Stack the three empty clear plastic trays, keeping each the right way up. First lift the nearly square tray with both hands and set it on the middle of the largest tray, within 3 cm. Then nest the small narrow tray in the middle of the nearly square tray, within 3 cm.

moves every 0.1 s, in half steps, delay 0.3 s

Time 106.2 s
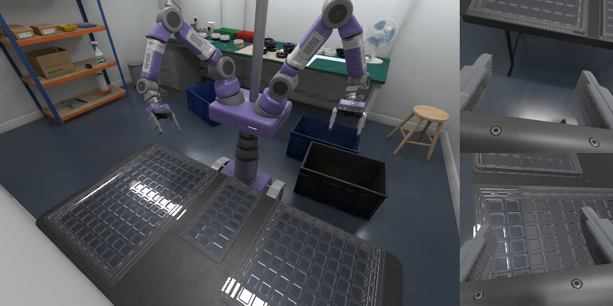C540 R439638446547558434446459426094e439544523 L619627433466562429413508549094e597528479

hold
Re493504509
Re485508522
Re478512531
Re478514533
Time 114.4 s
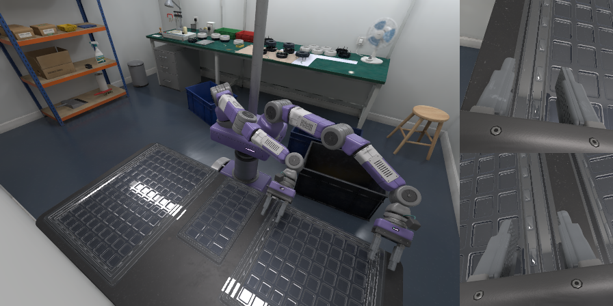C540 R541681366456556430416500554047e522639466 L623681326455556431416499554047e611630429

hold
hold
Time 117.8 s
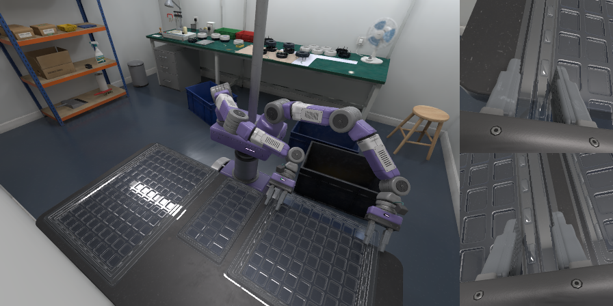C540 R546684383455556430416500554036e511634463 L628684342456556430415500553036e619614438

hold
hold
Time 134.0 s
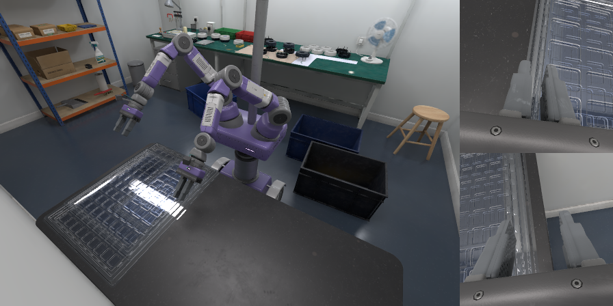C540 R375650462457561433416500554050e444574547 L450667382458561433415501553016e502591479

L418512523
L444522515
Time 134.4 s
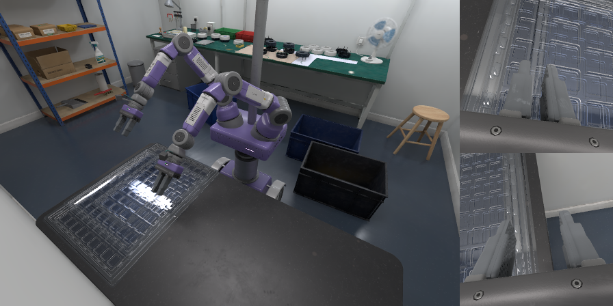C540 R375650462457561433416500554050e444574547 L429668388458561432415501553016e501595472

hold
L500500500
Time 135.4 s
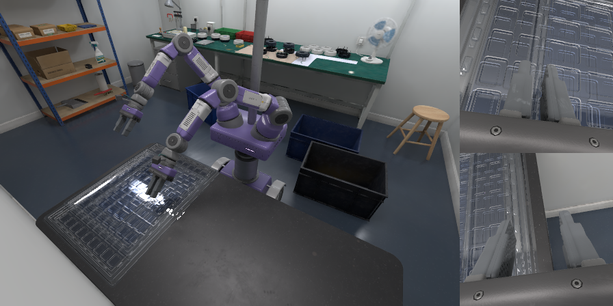C540 R375651462457561433416500554050e443574547 L425676389458561433415501553016e497602473

L500508500
hold
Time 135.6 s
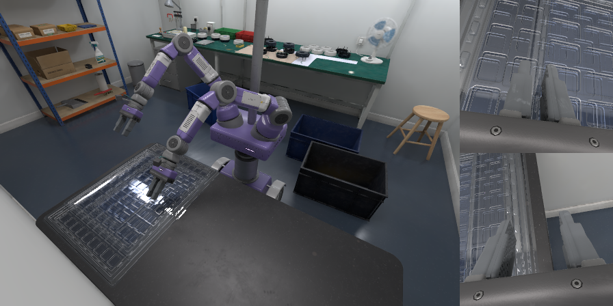C540 R375651462457561433416500554050e444574547 L425678389458561433415500553016e496604473

hold
hold
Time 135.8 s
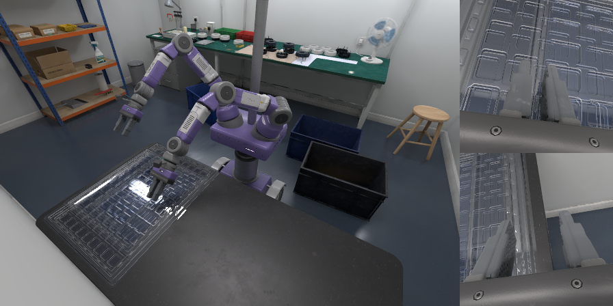C540 R375651462457561433416500554050e444574547 L425679389458561433415500553016e496604474

hold
L502502500500500500534
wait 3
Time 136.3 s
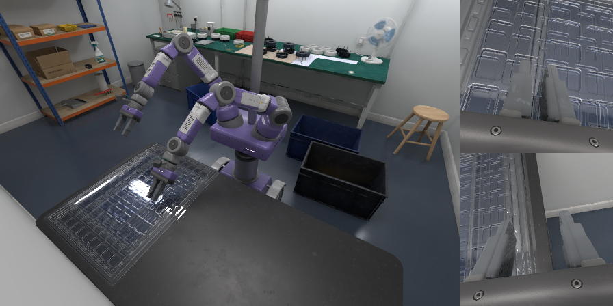C540 R375650462457561433416500554050e443574547 L425679389458561433415500553016e495604474

L498498500
hold
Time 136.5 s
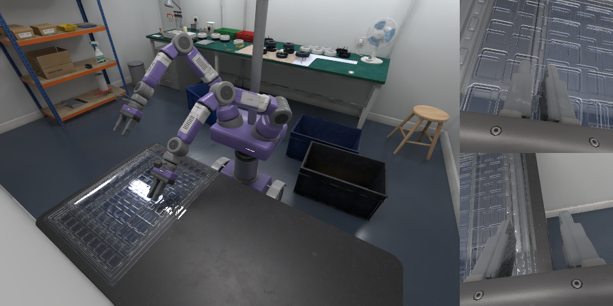C540 R375651462457561433416500554050e443574547 L426679389458561433415500553027e495604474

L500490500
L502478502
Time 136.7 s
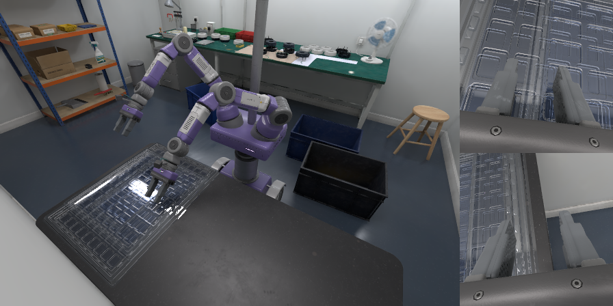C540 R375651462457561433416500554050e444574547 L426679389458561433415500553050e495604474

L509458509
L518436518
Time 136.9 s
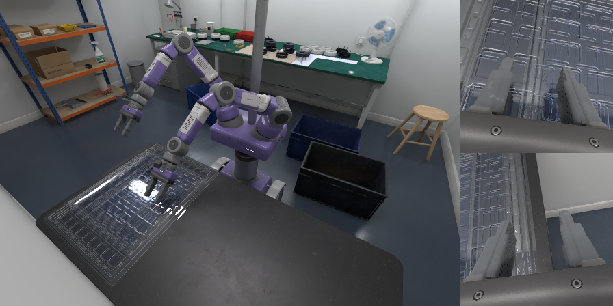C540 R375651462457561433416500554050e444574547 L425679389458561433415500553050e496604474

L536430530
L558438543
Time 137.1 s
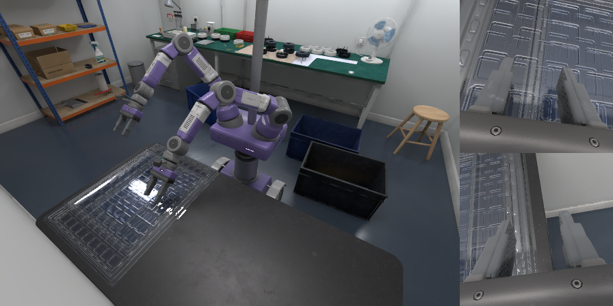C540 R375651462457561433416500554050e444574547 L426676389458561433415500553050e498600474

L569448551
L574450555
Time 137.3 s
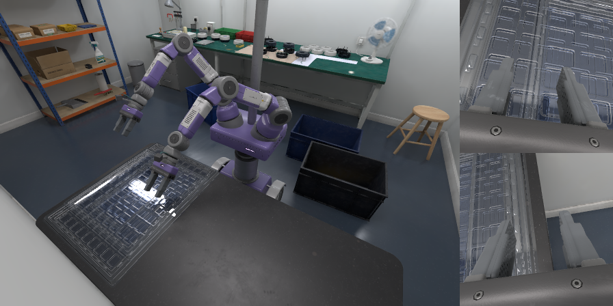C540 R375651462457561433416500554050e443574547 L429668392458561433415500553050e501593477

L574454553
L571458549502500498500
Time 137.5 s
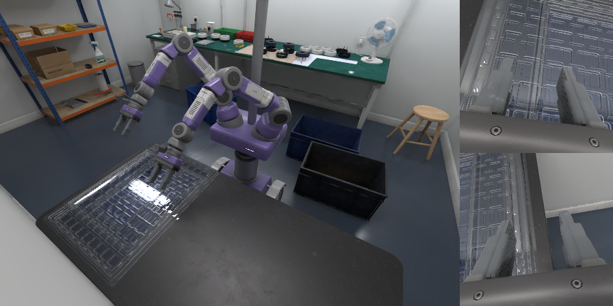C540 R375651462457561433416500554050e443574547 L436662397457561433415500553050e505586486

L558466541
L540476527
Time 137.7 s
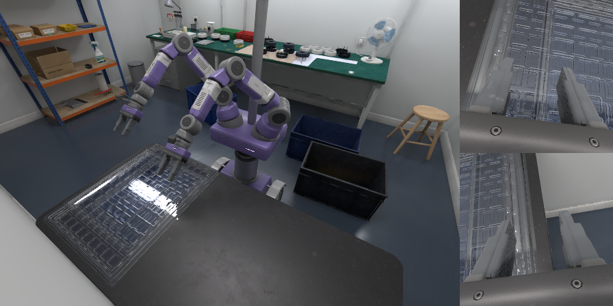C540 R375651462457561433416500554050e443574547 L444656403457561433416500554050e509580495

L522486515
hold
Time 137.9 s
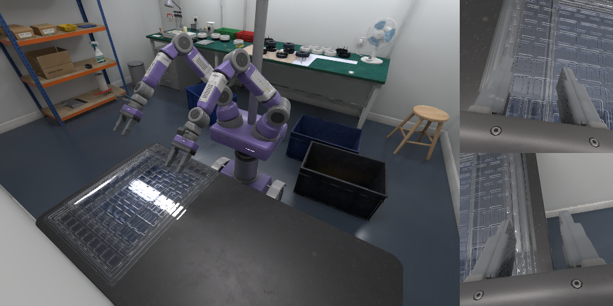C540 R375651462457561433416500554050e443574547 L449653407457561433416500554050e512577497

hold
hold
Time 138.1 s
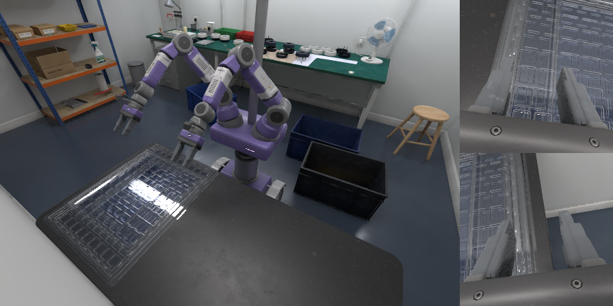C540 R375650462457561433416500554050e443574547 L454649411458561433416500554050e517573501

hold
hold
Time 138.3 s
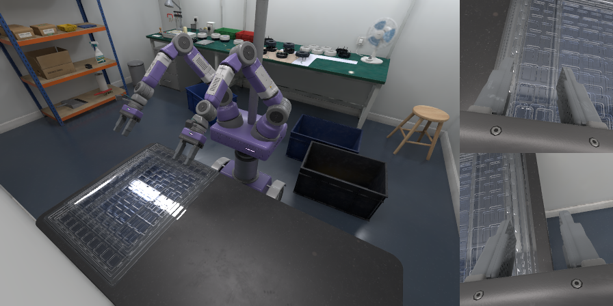C540 R375651462457561433416500554050e443574547 L455649411458561433416500554050e518573501

hold
hold
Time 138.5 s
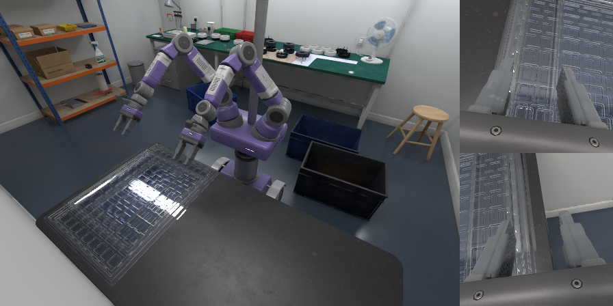C540 R375651462457561433416500554050e444574547 L455649411458561433415500553050e518573501

hold
hold
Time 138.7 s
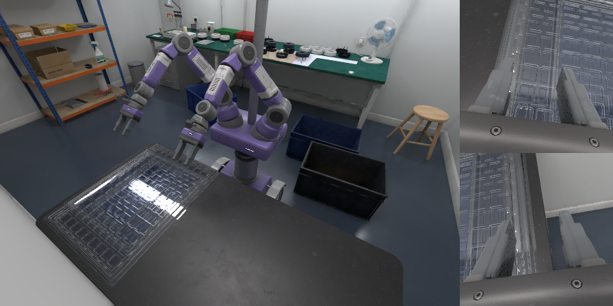C540 R375650462457561433416500554050e444574547 L455649411458561433415500553050e518573501

hold
hold
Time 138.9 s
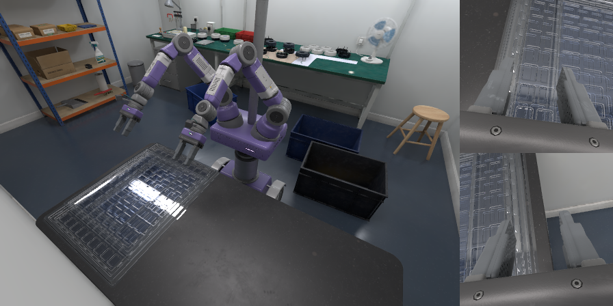C540 R375650462457561433416500554050e444574547 L455649411458561433415500553050e518573501

hold
hold
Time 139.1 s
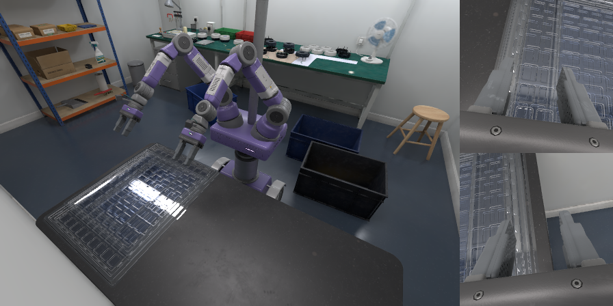C540 R375650462457561433416500554050e444574547 L455649411458561433415500553050e518573501

done
